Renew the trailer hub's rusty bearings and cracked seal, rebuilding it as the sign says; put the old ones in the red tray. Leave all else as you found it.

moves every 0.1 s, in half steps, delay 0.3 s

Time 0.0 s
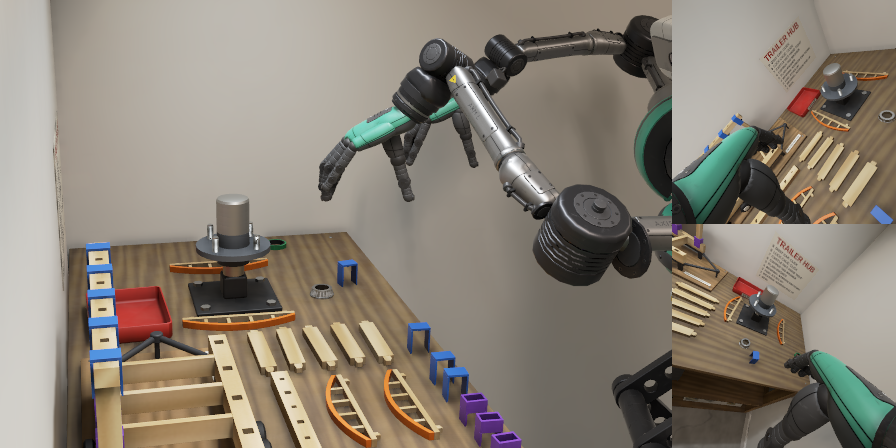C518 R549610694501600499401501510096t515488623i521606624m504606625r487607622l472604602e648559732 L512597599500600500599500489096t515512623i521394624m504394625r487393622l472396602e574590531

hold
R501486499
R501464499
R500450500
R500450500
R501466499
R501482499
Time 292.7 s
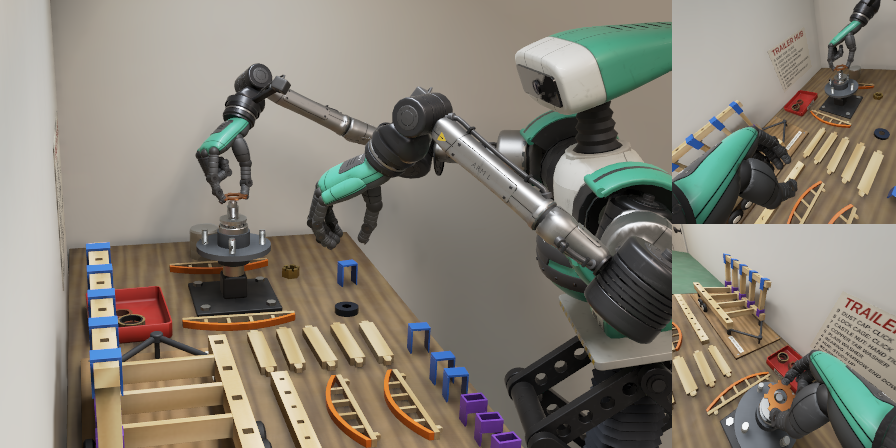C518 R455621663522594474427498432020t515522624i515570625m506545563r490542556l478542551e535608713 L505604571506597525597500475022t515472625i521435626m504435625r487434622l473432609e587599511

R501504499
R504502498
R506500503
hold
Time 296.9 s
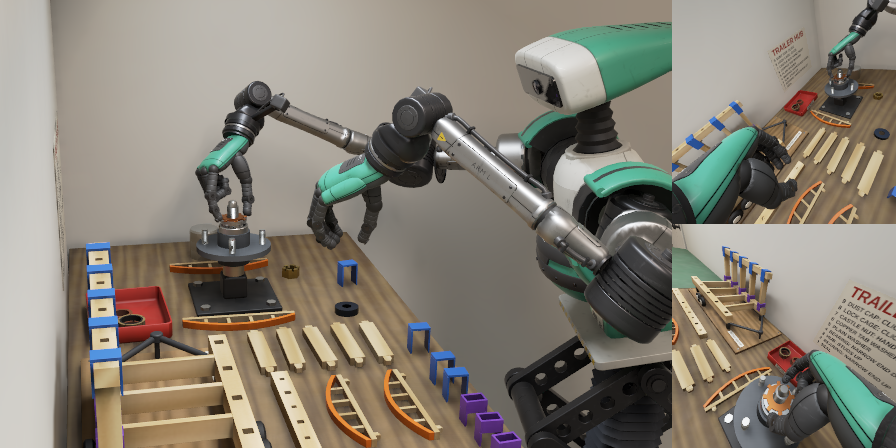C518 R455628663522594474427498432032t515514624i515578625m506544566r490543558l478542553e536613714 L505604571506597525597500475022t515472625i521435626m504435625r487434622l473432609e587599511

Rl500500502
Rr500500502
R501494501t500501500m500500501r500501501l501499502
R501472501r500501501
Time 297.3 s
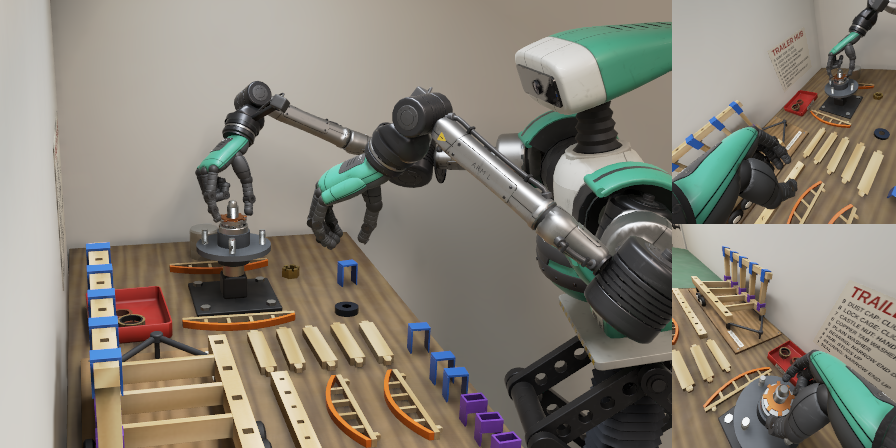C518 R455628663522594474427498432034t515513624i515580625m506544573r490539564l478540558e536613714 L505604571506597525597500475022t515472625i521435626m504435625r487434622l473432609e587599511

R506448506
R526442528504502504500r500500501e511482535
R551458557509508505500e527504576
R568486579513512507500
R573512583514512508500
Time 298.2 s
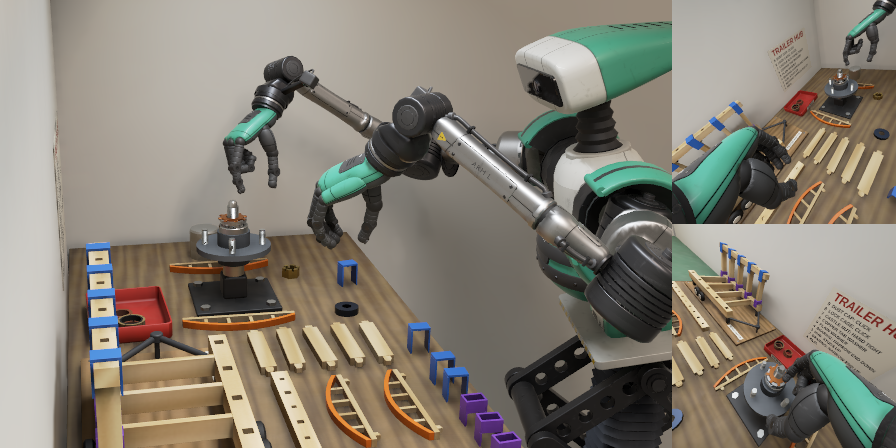C518 R464618675516596478423499436033t515513624i515580625m506544574r490540566l479539560e544614731 L505603571506597525597500475022t515472625i521435626m504435625r487434622l473432609e587599511

R531606532516512507500
R526604528514512508500
R519588521516514510500
R514566514514514508500e536504523
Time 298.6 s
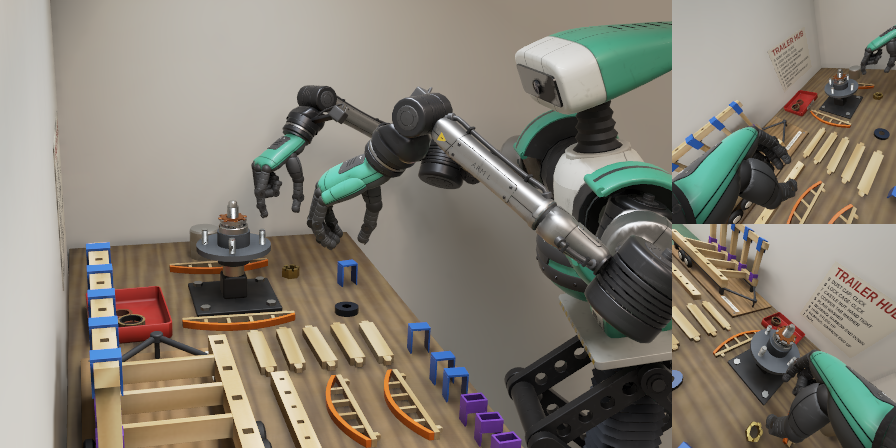C518 R474633687508599487417499444033t515513624i515580625m506544574r490540566l479539560e558623745 L505604571506597525597500475022t515472625i521435626m504435625r487434622l473432609e587599511

R509534505509508505500
hold
R501500501
hold
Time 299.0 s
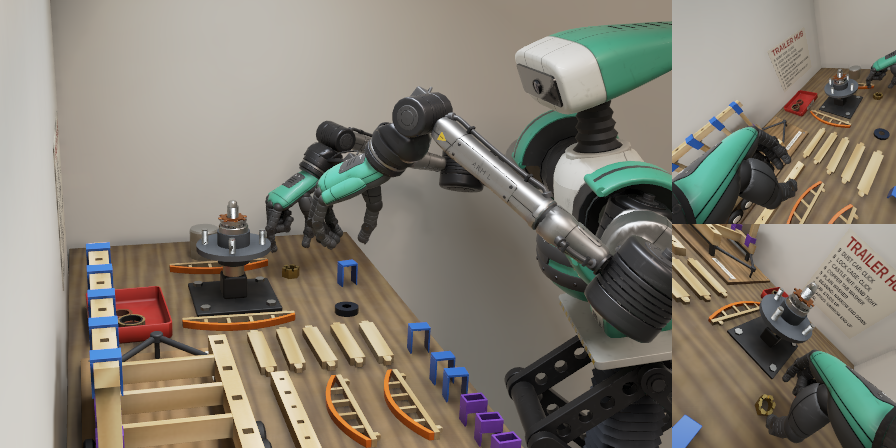C518 R479654692501600498412500452033t515513624i515580625m506544574r490540566l479539560e567627751 L505604571506597525597500475022t515472625i521435626m504435625r487434622l473432609e587599511

hold
R500500500
hold
hold
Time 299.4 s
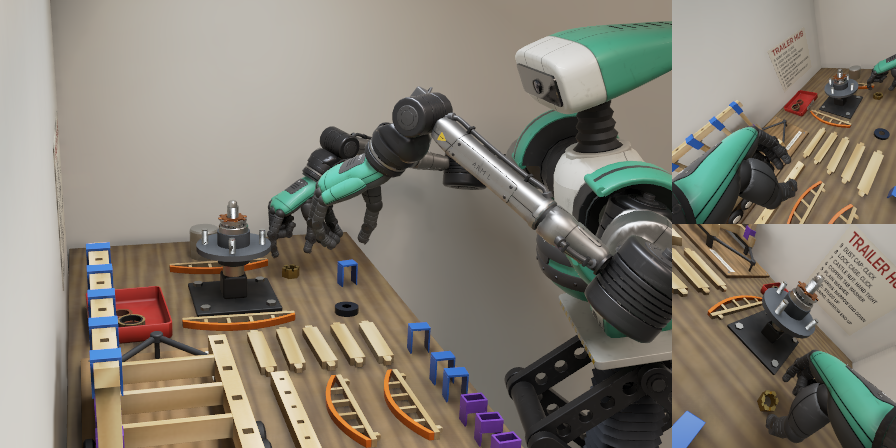C518 R480655693500600500412500453033t515513624i515580625m506544574r490540566l479539560e569626752 L505604571506597525597500475022t515472625i521435626m504435625r487434622l473432609e587599511

R500504500500516500500t499501500i500499500
R500506500500532500500t500506500i501494500m500500499r500500499l500500499
R500510500500542500500t500502500i500498500m499500500r500501500
R499508499500542500500t500503500i500497500
R500510500500542500500t500499500i500501500m500500501r500500501
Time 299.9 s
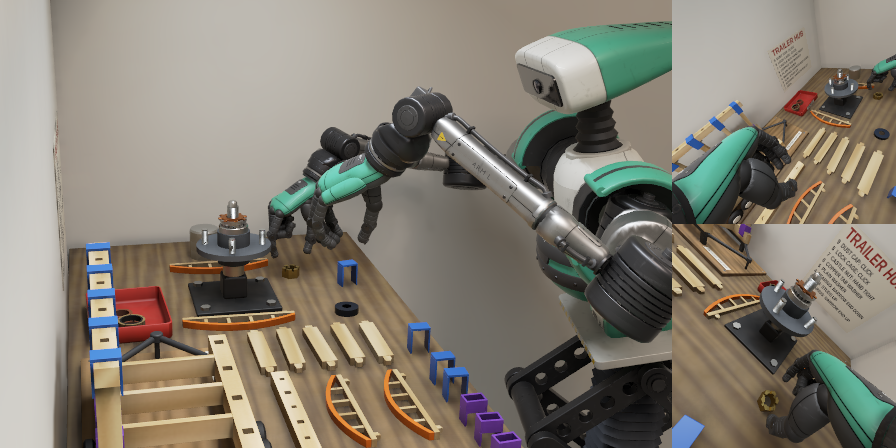C518 R479656693500600500409500459033t515514624i515580625m506544574r490540566l479539560e569627752 L505604571506597525597500475022t515472625i521435626m504435625r487434622l473432609e587599511

R500508500500540500500
R500510500500540500500l500500501
R500508500500540500500
R500510500503538500500
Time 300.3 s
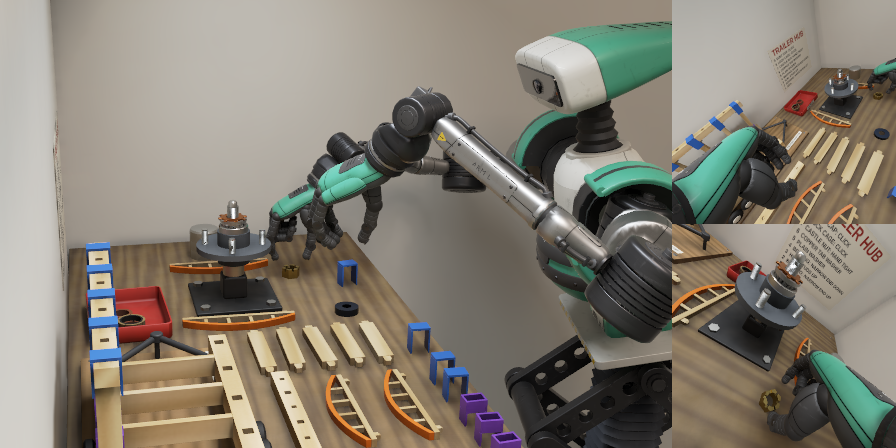C518 R479658693500600500401500487029t515517624i515577625m506544574r490540566l479539559e568628751 L505604571506597525597500475022t515472625i521435626m504435625r487434622l473432609e587599511

R500514500503532500500
R500526500500520500500
R499536501
R499528501
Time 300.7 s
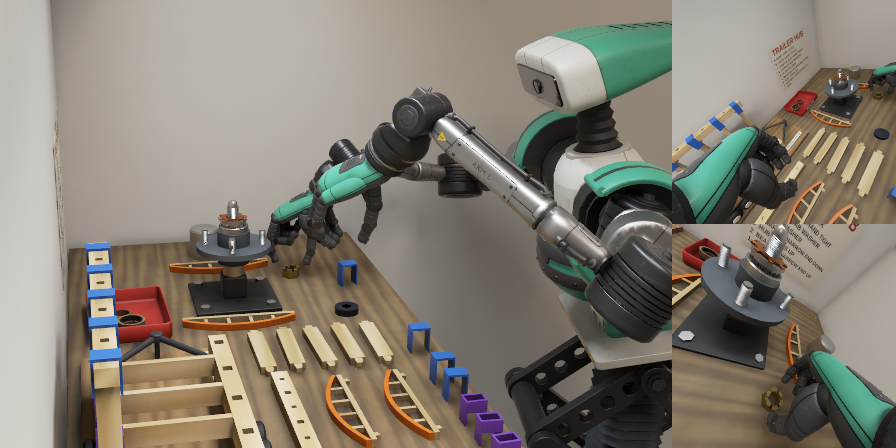C518 R479660693500600500401500514030t515516624i515577625m506544575r490540567l479539560e565630748 L505604571506597525597500475022t515472625i521435626m504435625r487434622l473432609e587599511

hold
hold
hold
Rt500505500i500495500
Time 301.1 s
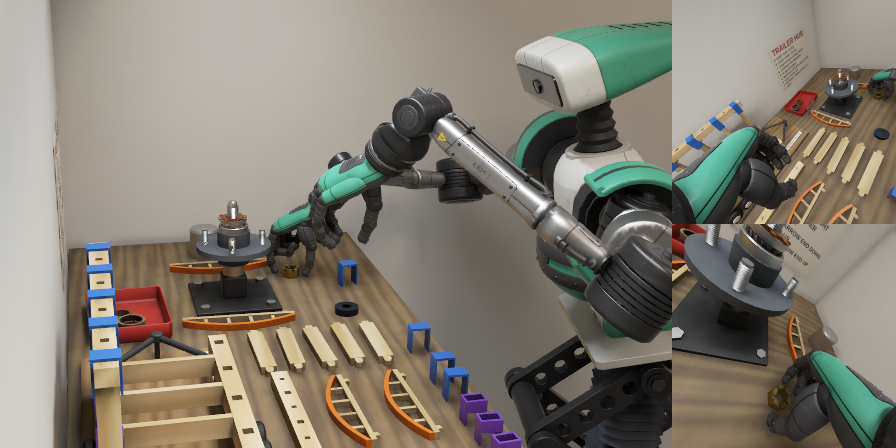C518 R479665693500600500402500520030t515516624i515577625m506544575r490540567l479539560e565633747 L505604571506597525597500475022t515472625i521435626m504435625r487434622l473432609e587599511

hold
Rt500505500i500495500
Rt500504500i500495500
Rt500504500i500495500
Rt500504500i500495500
Rt500504500i500495500
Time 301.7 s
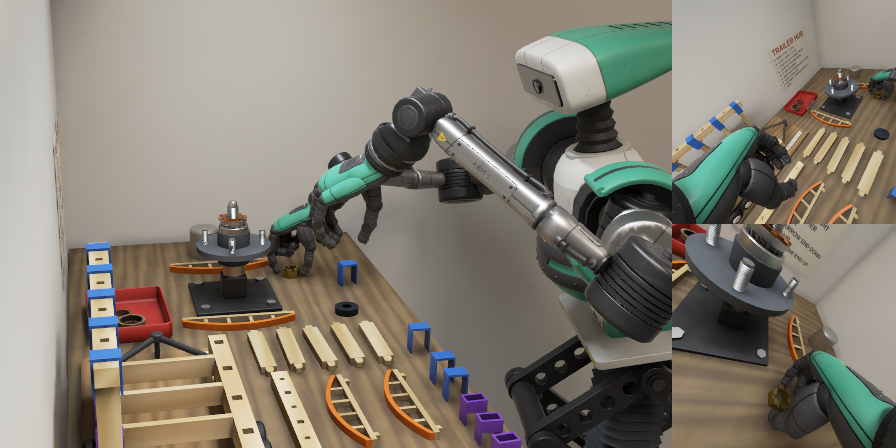C518 R479665693500600500402500520023t515520624i515573625m506544575r490540567l479539560e565633747 L505604571506597525597500475022t515472625i521435626m504435625r487434622l473432609e587599511

Rt500504500i500495500
Rt500501500i500499500
Rt500507498i500493498m500500499r500500499l500500499
Rt501513497i502487496m500500497r500500497l501500497
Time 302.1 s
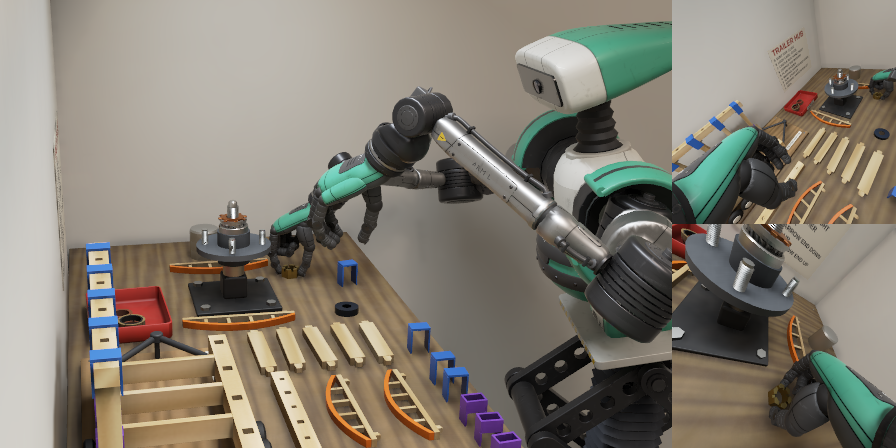C518 R479665693500600500402500520016t515524625i515567626m506544575r490540567l479539560e565633747 L505604571506597525597500475022t515472625i521435626m504435625r487434622l473432609e587599511

Rt501517495i502483494
R501488499m500500497r500500497l501501497
R501468499t501518495i502484495m500500497r500500497l501500497
R498450496500496500500m500500497r500500497
R496440493500492500500m500500497r500500497l500500498
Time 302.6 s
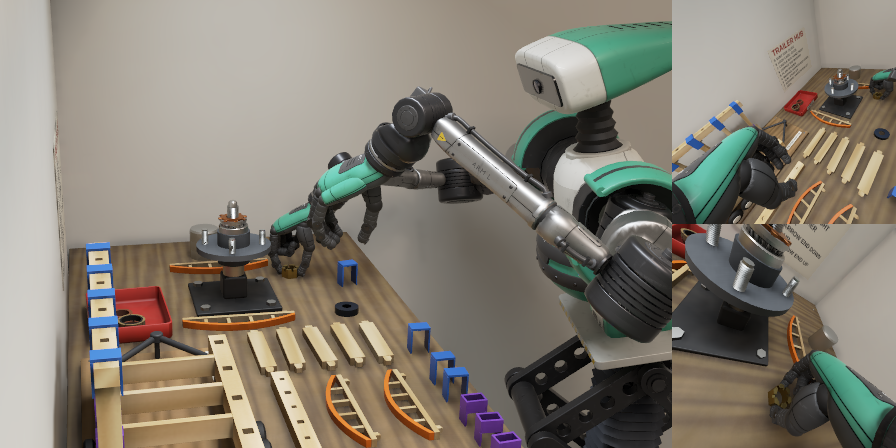C518 R479665693500600500402500520014t515526624i516565625m506544572r490540564l479539558e565633747 L505604571506597525597500475022t515472625i521435626m504435625r487434622l473432609e587599511

R490428488501486499500
R487412482500478500500m500500497r500500497l500500498e470468488
R482398478500472500500e464462485
R482392475500472500500m500500497r500501498l500501498e461460480
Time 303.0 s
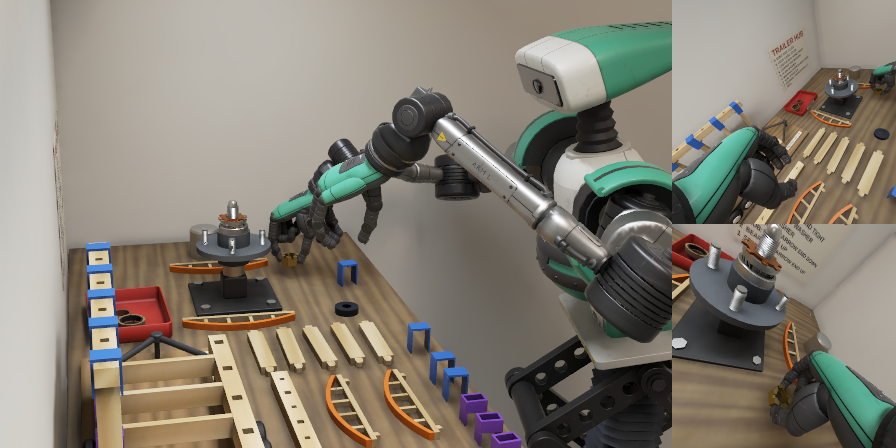C518 R479657692500600500401500517014t515526624i515565625m506544569r491540561l479539555e563630747 L505604571506597525597500475022t515472625i521435626m504435625r487434622l473432609e587599511

R478394468500472500500
R472398463499472501500m500500497r499501499
R463410454500470500500
R453422442500472500500m500501498r499501499l500501499
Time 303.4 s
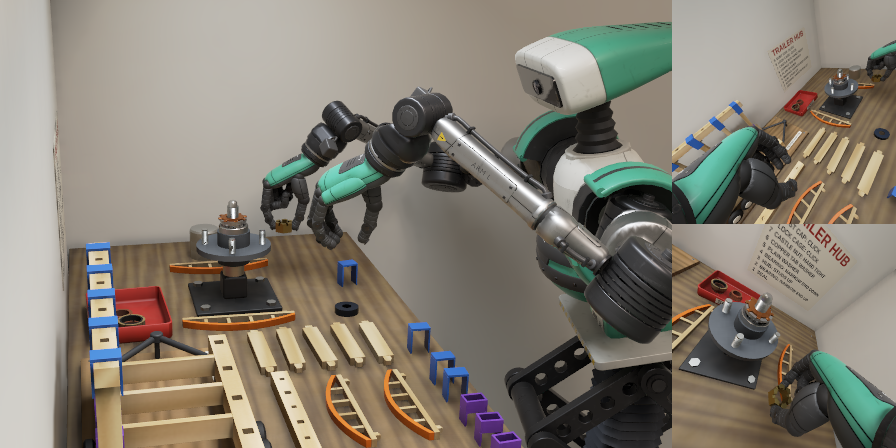C518 R475639688500600500400500501014t515526624i515565625m507544566r491540558l479540553e556624743 L505604571506597525597500475022t515472625i521435626m504435625r487434622l473432609e587599511

R445446431500472500500
R437470421499472501500
R440490427499472501500r500502499
R452500440500472503500
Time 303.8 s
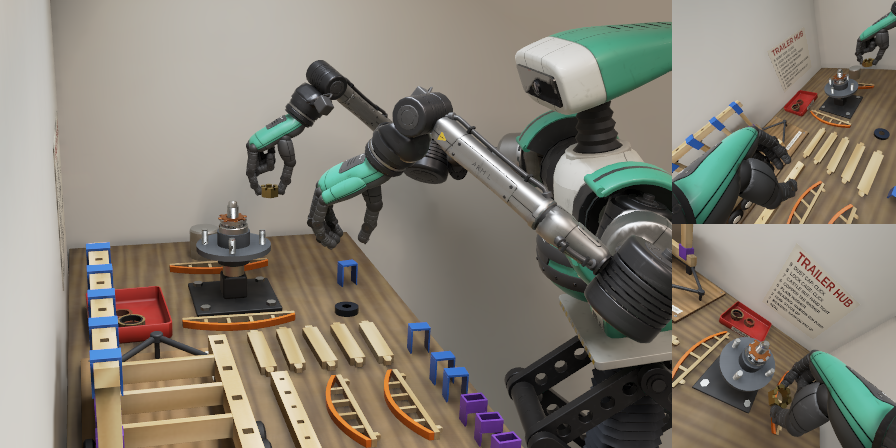C518 R468620679501600501402501481014t515526624i515565625m507544563r490541557l479541552e545616733 L505603571506597525597500475022t515472625i521435626m504435625r487434622l473432609e587599511

R468502464500478503500
R485502483
hold
hold
